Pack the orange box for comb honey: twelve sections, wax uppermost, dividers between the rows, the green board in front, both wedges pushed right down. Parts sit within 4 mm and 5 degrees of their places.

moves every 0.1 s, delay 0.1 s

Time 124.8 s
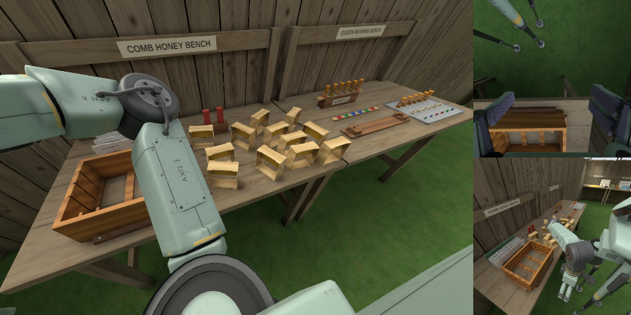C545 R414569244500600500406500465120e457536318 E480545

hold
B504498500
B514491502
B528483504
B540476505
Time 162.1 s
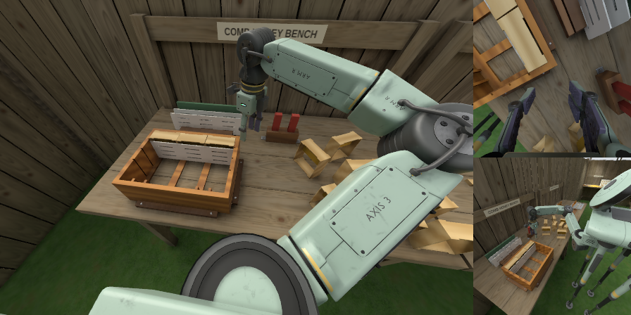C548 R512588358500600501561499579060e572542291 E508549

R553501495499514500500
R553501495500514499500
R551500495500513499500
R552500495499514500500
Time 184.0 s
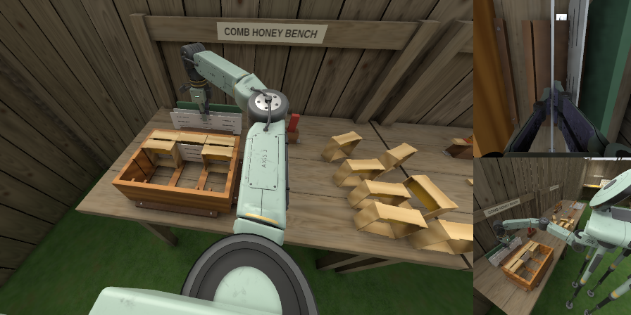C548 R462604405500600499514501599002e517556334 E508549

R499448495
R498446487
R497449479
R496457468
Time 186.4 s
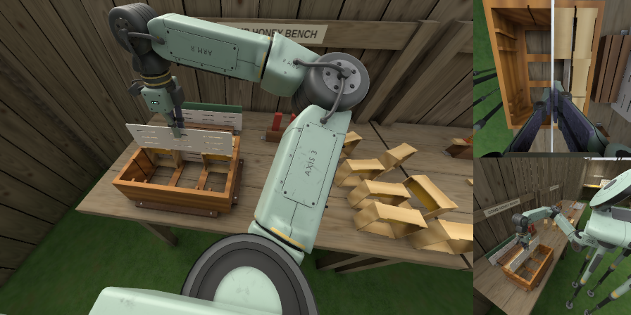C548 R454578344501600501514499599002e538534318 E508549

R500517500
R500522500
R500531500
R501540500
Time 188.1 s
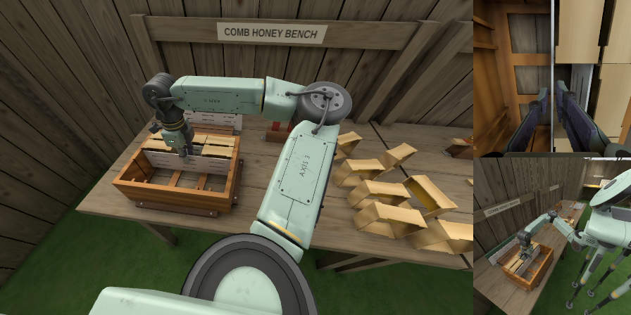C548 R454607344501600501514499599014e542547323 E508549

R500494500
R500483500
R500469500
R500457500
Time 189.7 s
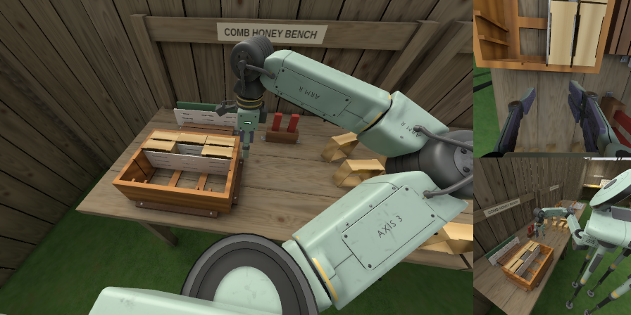C548 R509588340500600501509499600059e577549288 E508549

R554501497e515497457
R553500496500498499500e512498460
R552500496e508495461
R552500497500499500500e506497466
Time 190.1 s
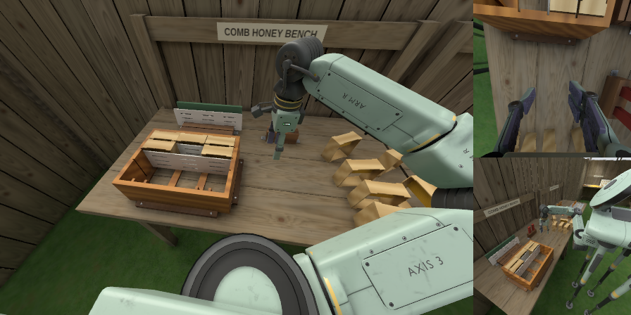C548 R532588338500600501505499600059e584549270 E508549

R552499496500499500500e506505472
R553500496500498499500e503499473
R554501496500498499500e500493473
R554500496e500496479
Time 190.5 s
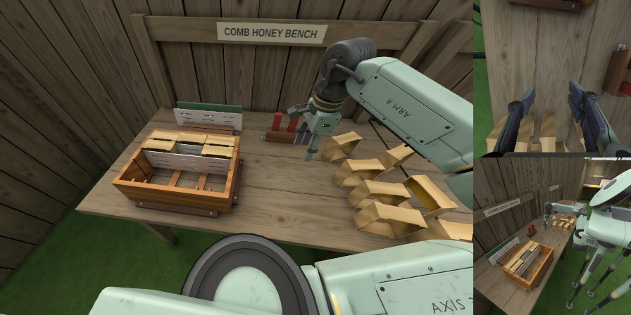C548 R555588337500600501503499600059e587549256 E508549

R553499496500499499500e502505485
R552500496500498499500e503508490
R553500496499498500500e502505492
R553500496500498500500e497491492
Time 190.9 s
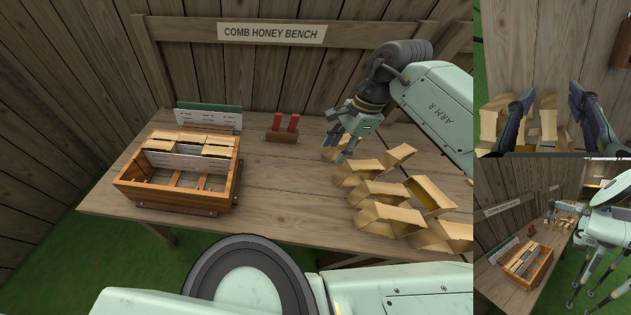C548 R578588335500600500501500600059e587550248 E508549

R551501497e497491494
R548501497500499499500
R539504498
R527509499500499499500
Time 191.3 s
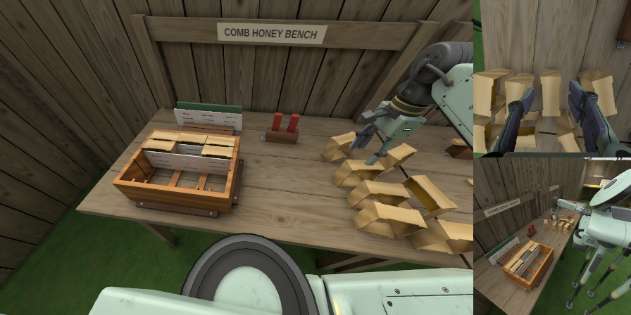C548 R600589333499600500499500600059e587549246 E508549

R515511500
R506511500
R500507500
R499503500
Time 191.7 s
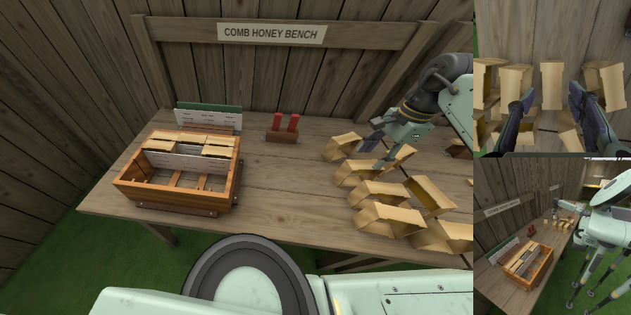C548 R605593333499600500498500600059e588552247 E508549

hold
hold
R499511500
R498522500
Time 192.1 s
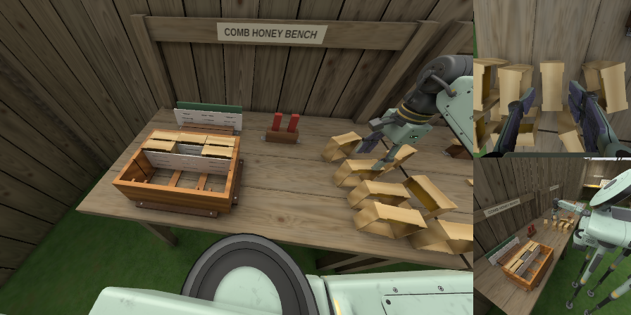C548 R605594333500600500498500600059e588552246 E508549

R499527500
R500525500500500500477
R500517500
R500509500
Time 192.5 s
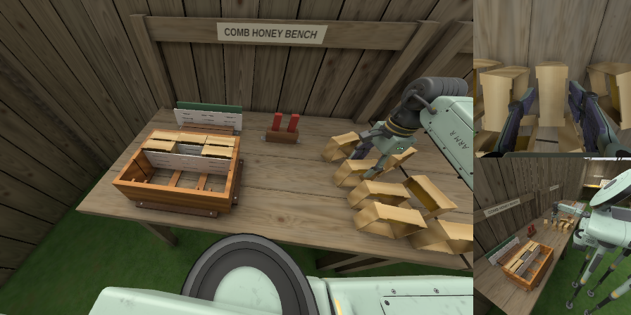C548 R605604333500600500498500600058e589557245 E508549

R500503500
hold
hold
hold
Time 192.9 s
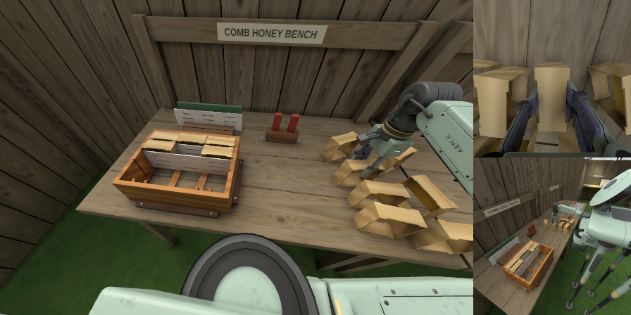C548 R605606333500600500498500600039e589558245 E508549

R500488500
R499475500500500500496
R497461500
R495452500
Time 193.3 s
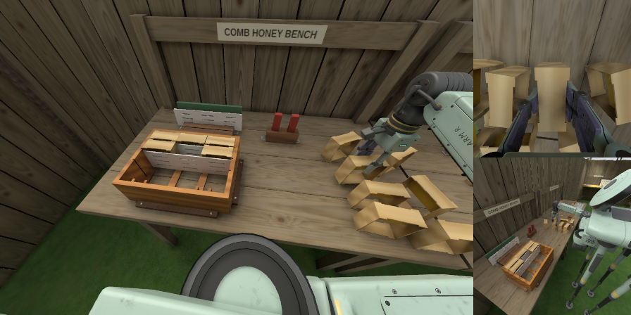C548 R605599333500600500498500600039e589556245 E508549

R489449500
R481450500
R472455501501501499500
R465461501e493483502
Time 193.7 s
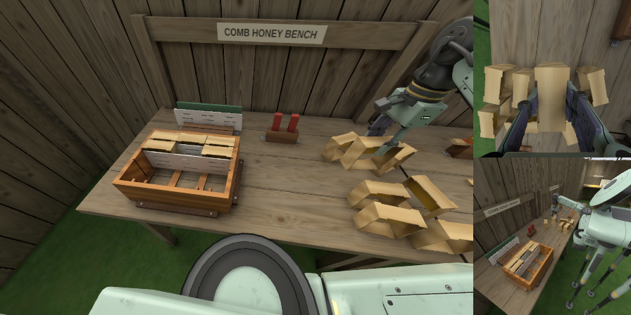C548 R598577333500600501498499600039e586545247 E508549

R458470501501501500500e496491503
R452479501501501501500e498496504
R449488501501501501500e499498504
R447493501502501501500e500500506
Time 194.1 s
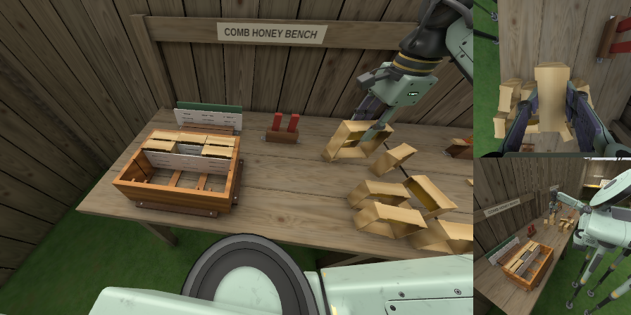C548 R582566333501600503500497600039e584540248 E508549

R446498501502501501500
R446501502501502501500e499499511
R446501502501502500500e498497514
R446500502502501500500e497495515
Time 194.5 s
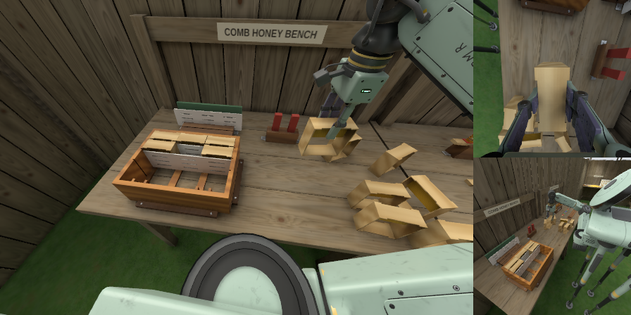C548 R556564334501600505502495600039e583539251 E508549

R446500501502501501500e496495518
R445501501502501501500e495495522
R447501502501501501500e493494525
R447500501501502501500e489489525
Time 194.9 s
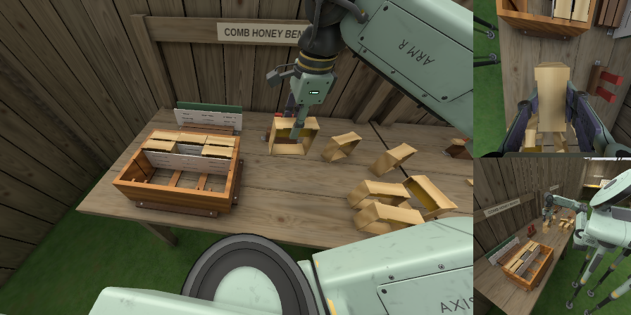C548 R536564334502600508504492600039e581536259 E508549

R446500501502502501500e487487525
R446500501502501501500e487494534
R446500502502501501500e485496538
R446500502502501501500e481498542
